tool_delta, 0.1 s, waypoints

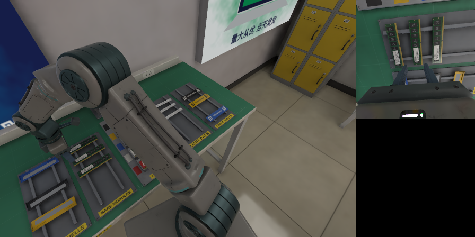R -425 609 341, 1 100 0, 64 -1 -77, 44. Base. Camera 674, 0 76 65, 100 0 0

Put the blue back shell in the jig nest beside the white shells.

R406456504501500500500 B500500500
